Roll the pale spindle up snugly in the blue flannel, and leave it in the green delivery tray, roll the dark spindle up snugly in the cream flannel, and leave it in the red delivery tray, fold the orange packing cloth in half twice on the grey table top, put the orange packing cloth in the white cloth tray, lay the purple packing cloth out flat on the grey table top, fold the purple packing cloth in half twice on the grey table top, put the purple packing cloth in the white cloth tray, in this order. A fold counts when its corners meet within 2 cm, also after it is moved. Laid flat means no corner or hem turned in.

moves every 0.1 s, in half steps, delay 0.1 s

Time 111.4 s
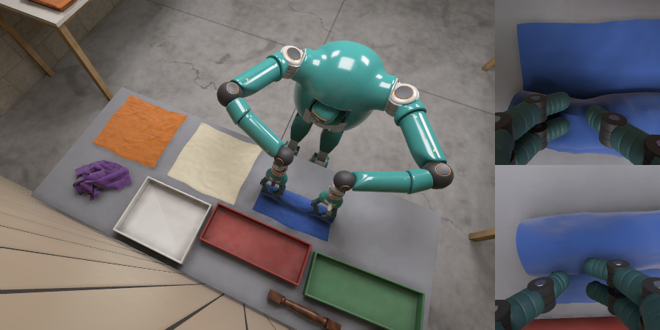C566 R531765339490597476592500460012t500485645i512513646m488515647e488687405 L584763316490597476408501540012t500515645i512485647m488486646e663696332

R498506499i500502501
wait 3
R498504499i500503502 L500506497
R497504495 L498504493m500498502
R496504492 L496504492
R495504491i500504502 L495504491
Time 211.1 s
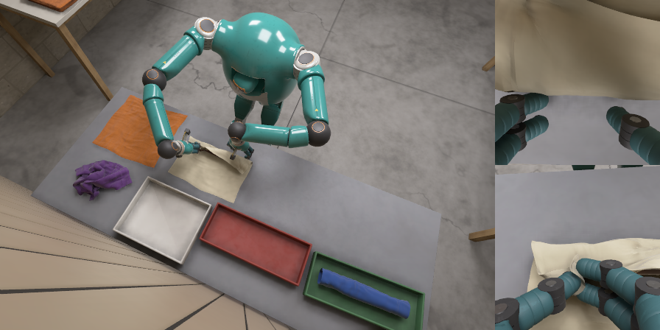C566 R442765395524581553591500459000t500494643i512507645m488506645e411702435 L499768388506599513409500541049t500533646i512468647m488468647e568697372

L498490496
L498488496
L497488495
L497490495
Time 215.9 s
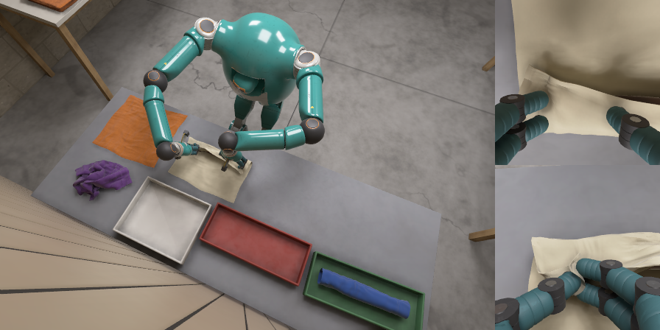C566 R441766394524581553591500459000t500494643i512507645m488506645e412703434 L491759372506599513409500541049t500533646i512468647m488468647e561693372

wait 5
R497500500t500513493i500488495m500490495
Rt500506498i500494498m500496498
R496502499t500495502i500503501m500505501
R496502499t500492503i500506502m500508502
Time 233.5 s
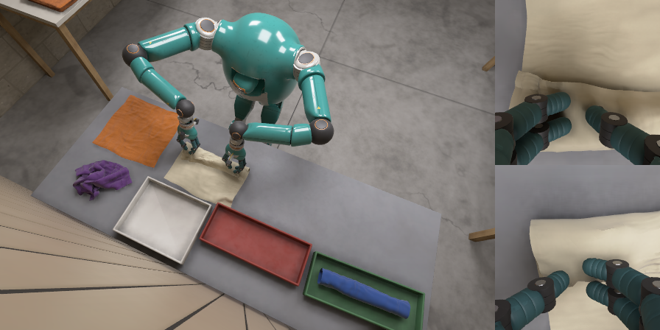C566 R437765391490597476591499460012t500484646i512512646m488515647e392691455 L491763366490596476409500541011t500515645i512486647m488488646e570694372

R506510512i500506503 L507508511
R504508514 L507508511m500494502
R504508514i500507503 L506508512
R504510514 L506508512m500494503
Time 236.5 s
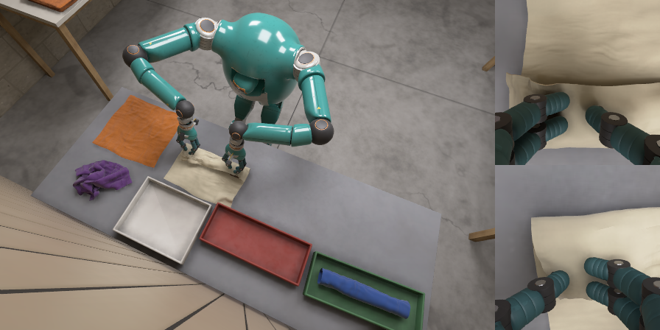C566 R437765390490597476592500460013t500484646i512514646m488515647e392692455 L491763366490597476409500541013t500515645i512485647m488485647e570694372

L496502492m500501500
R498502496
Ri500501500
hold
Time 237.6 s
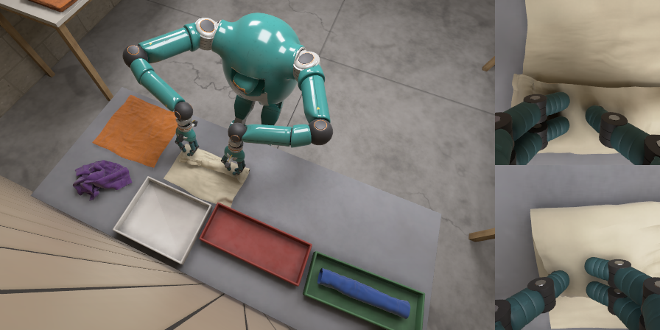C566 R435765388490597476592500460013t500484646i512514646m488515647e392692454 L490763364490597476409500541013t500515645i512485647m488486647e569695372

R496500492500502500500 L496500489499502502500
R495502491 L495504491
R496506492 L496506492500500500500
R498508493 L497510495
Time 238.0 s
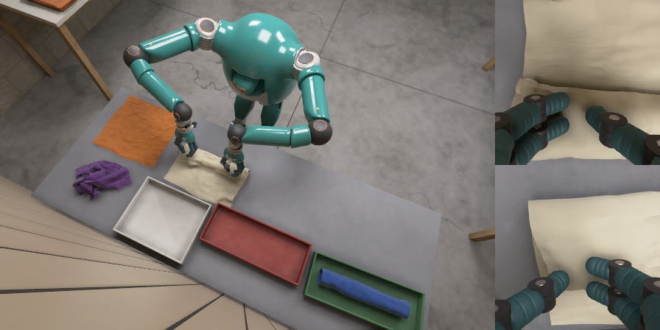C566 R435765386490597476591500459013t500484646i512515647m488515647e393692454 L489763362489596476409500541013t500515645i512485647m488486647e569695372

R497510495 L497512495m500499500
R500500500 L500500500
R499500502 Lm500498501
hold
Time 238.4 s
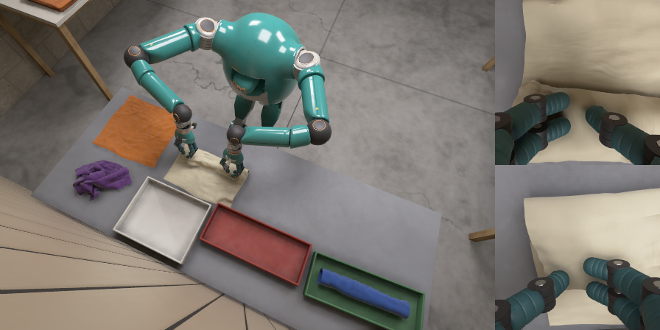C566 R435765385490597476591500459012t500484646i512513646m488515647e393692453 L489763361490597476409500541012t500515645i512485647m488487646e568695372

hold
Lm500499501
hold
R498502499 L500502497
R498506496 L498508496
R496514492i500501500 L498514493m500498501
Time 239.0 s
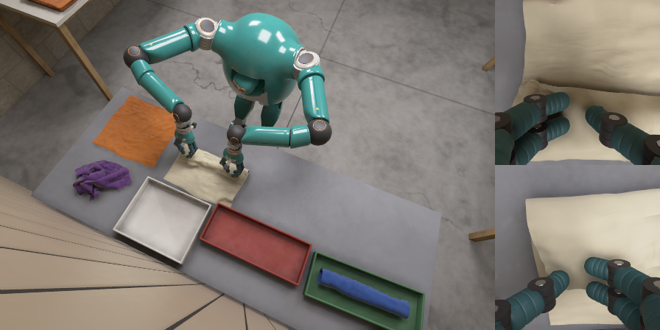C566 R434765385490597476591500459013t500484646i512514647m488515647e393692453 L489763361489597476409500541013t500515645i512485647m488486646e568695372

R493522489i500502500 L496524489
R490530487 L494532485m500497502
R490534484502500501500i500505503 L493538484m500495503
R490538484i500507505 L491540482m500493505
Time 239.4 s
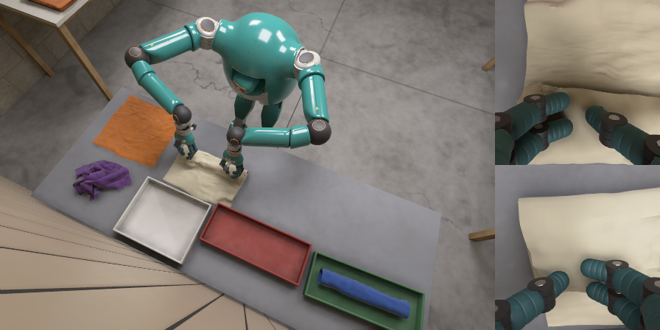C566 R434766384490597476591499459011t500484646i512511643m488515647e393693452 L488764360489596476409500541011t500515645i512485647m488489644e567696372

R491536485i500510505m500499499 L494536485m500490507
R492532488t500504499i500507504m500496499 L494530488m500486510
R493522489t500507498i500504503m500494498 L494516488m500482511
R493508489t500509497i500503503m500494498 L494504488500498500500m500480512
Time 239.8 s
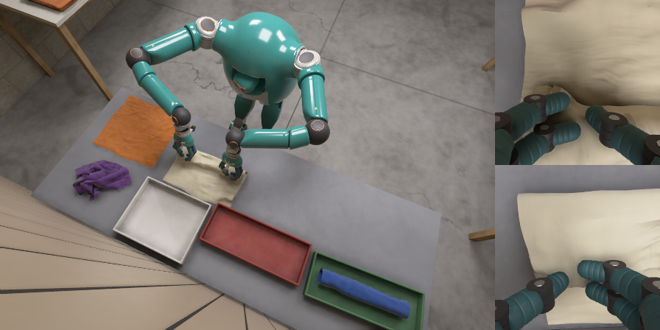C566 R433766382489596476591500459010t500484645i512508642m488514646e394694451 L487765358489597476409500541008t500515645i512485647m488496639e566697372

R493494492 L498494490m500479511
R498484496i500502502 L502486494m500478509
R503478503t500500501i500503502m500500501 L506484502m500480506
R507476511499498502500t500492503i500504502m500506502 L507482511m500488502
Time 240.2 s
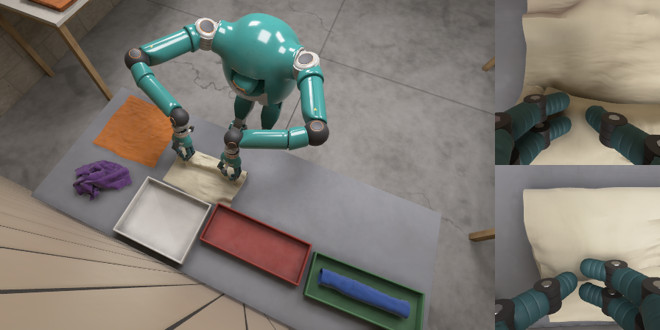C566 R432765381489597477591500459001t500491643i512510644m488508645e394693452 L486763357490597477409500541012t500515645i512485647m488487648e566696372

R509482518 L507482516m500507497
R508488519m500505501 L509488518m500512495
R506492518t500498501 L507492516m500511496
R506494512 L506494512m500506498
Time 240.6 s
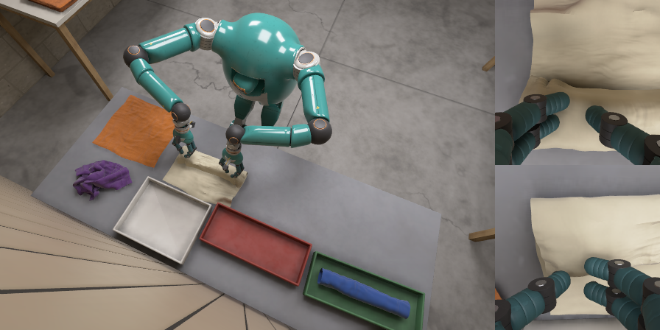C566 R434761383489597476592501460011t500485645i512514646m488513646e393691453 L488759359489597476409500540017t500515645i512485647m488477650e568694372

L504498508m500503499
R502500501
hold
hold
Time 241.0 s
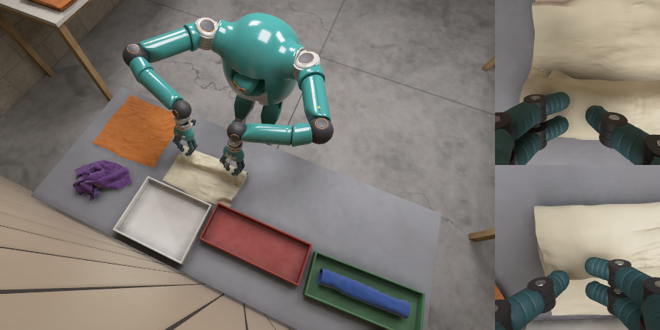C566 R435760386489597477592501460013t500484646i512514646m488514646e393690454 L489758361489597476409500540013t500516645i512485647m488485647e569693372

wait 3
L499502502
hold
L500502500
hold
hold
R497502495504500498500 L498502493504500498500
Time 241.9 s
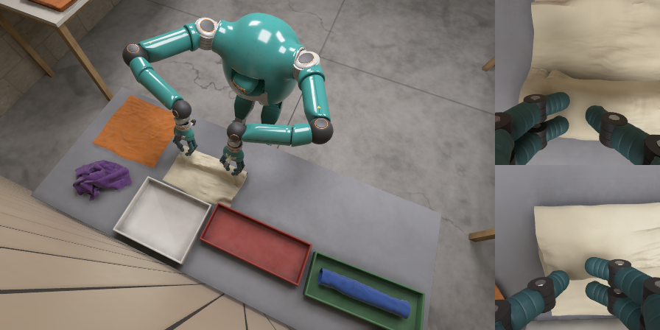C566 R435760386489597477592501460013t500484646i512514646m488514646e393690454 L489759361489597476409500541013t500516645i512485647m488485647e569693372

R493502487508500496500 L493502487508500496500
R490502477513500493500 L488502477515500494500
R487504472519502492500e521502471 L485502470519500492500
R485506467523502490500e526502467 L486506466522500489500
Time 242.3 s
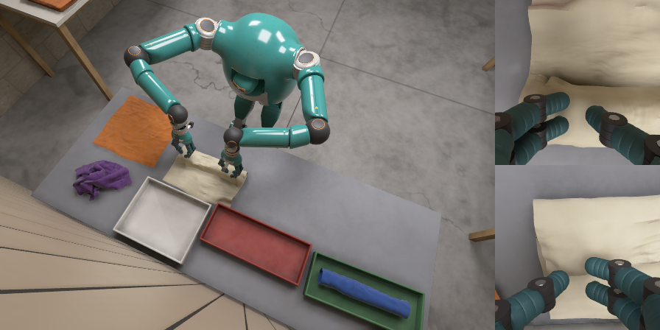C566 R433760383492598482592500460013t500484646i512514646m488514646e394691452 L488759359492598482409500540013t500516645i512485647m488485647e566694372

R486506466526500487500 L485508465524500489500
R488510470527500486500 L485510470526500487500
R490518477526500487500 L489516476526502487500
R492518481516500493500 L492518481518502491500
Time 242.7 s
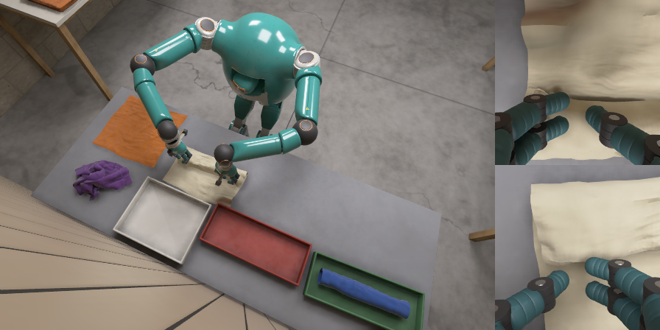C566 R430762376502600503591500459013t500484646i512514646m488514646e401693444 L485761352502600503409500541013t500516645i512485647m488485647e556696372

R494522485508500496500 L494522485508500496500
R495530491 L496530492
R497534495 L497534495
R502530501 L500530500500500500500
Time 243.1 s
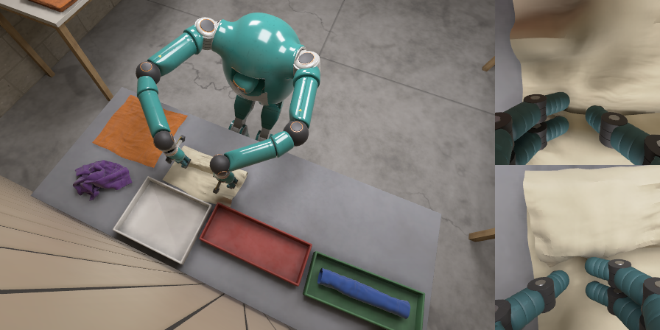C566 R429767374505599509591499459013t500484646i512514646m488514646e406698439 L484766350504599510409500541013t500516645i512485647m488485647e549700374

R502524507 L502524507
R504518511 L505516509
R504512508 L505510509
R502504504
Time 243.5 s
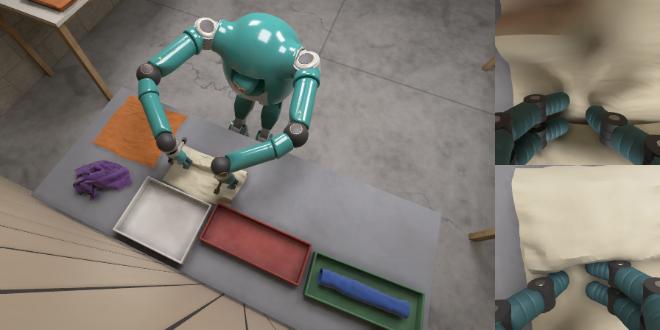C566 R430772375505599509591499459013t500484646i512514646m488514646e405700439 L484771351504599510409500541013t500516645i512485647m488485647e549703374

hold
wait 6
R502502501
L500500503
R502500504 L502500504
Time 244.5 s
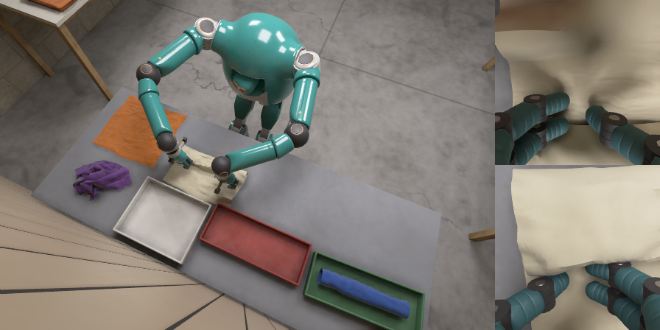C566 R430772375505600509591500459013t500484646i512514646m488514646e405701439 L484771351504599510409500541013t500516645i512485647m488485647e550703373

R502500507 L503500505
R502500510 L504500508
R504500511 L504500511
R505500509 L505500509
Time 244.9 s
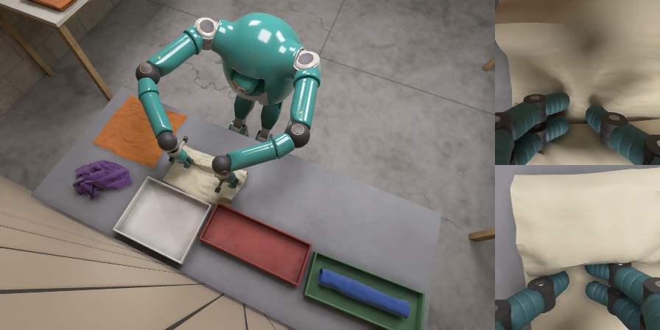C566 R431773377504600509591500459013t500484646i512514646m488514646e404701440 L485771352504599510409500541013t500516645i512485647m488485647e551703373

R505500509 L505500509
R504500511 L505500509
R504502511i500500501 L506500512
R504502511 L506502512
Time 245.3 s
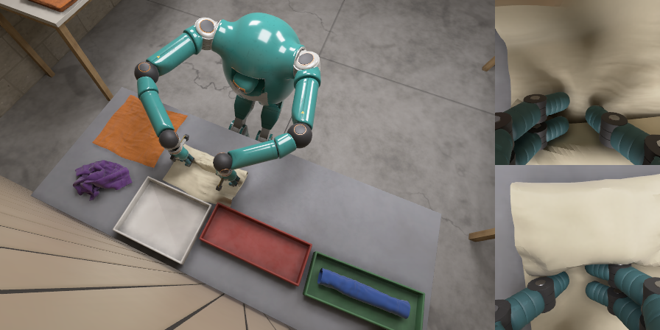C566 R432772379504600509591500459013t500484646i512514646m488514646e403700442 L486771354504599509409500541013t500516645i512485647m488485647e553703373

R504500511502500501500 L505502509
R504500511 L505500509
R505500509 L504500511
R505500509e495492506 L504500511
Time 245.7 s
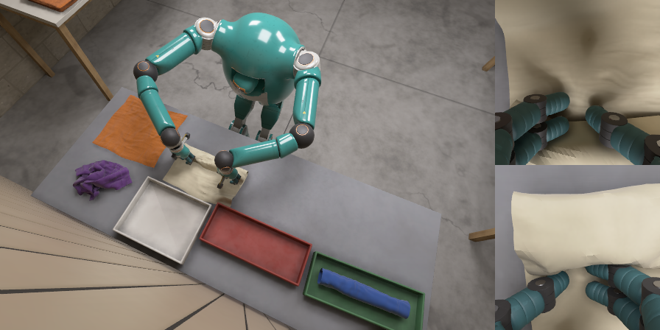C566 R433773381504599509591500459013t500484646i512515647m488514646e402700443 L487771357504599509409500541013t500516645i512485647m488486647e555703373

R504500511i500500499e495492503 L504500511
R504500511 L504500511
R505500509 L505500509e506492499
R504498508 L505498509
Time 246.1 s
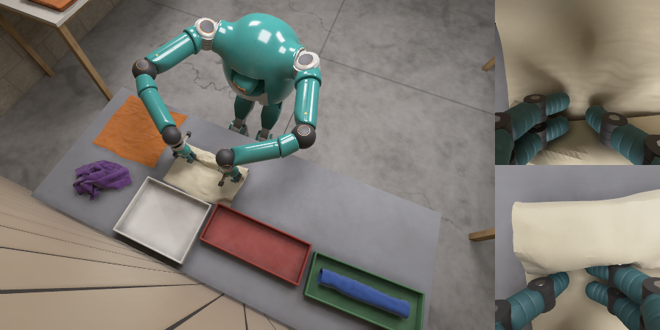C566 R434773384504599510591500459013t500484646i512514647m488514646e400699443 L488771359504599510409500541013t500516645i512485647m488486647e557703372

R504500511 L505500509
R504502511 L506504512
R504500511 L504500511
R504500511 L505500509
